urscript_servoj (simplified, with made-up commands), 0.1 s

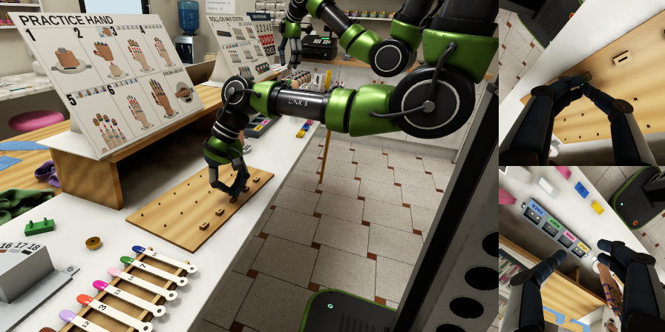R joints 17 5 119 -15 -87 -160, 493 -377 271, 0 0 -100, -75 66 0, 45, tips 0 -31 146, 12 31 147, -12 31 147. L joints -10 -4 91 -23 -71 -119, 445 167 40, -13 -17 -98, 68 70 -22, 0, tips 0 6 145, 12 -6 146, -12 -5 146. Torso joints 814. Base. Camera 171 727 433, 34 -82 -46, -92 -40 4
right: servoj([0.2972, 0.0833, 2.0799, -0.2641, -1.5122, -2.7970])
right: rq_move(164)
right: set_thumb([0.000, -0.031, 0.146])
right: set_index([0.012, 0.031, 0.147])
right: set_middle([-0.012, 0.031, 0.147])
left: servoj([-0.1821, -0.0733, 1.5905, -0.4031, -1.2396, -2.0719])
left: rq_move(255)
left: set_thumb([0.000, 0.006, 0.145])
left: set_index([0.012, -0.006, 0.146])
left: set_middle([-0.012, -0.005, 0.146])
set_torso([0.814])
set_base([0.000, 0.000, 0.0000])

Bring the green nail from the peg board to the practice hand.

right: set_index([0.012, 0.030, 0.147])
right: set_middle([-0.012, 0.030, 0.147])
left: servoj([-0.1826, -0.0753, 1.6057, -0.4015, -1.2520, -2.0768])
left: set_thumb([0.000, -0.001, 0.141])
left: set_index([0.012, 0.000, 0.144])
left: set_middle([-0.012, -0.001, 0.144])
set_base([0.000, 0.000, 0.0001])
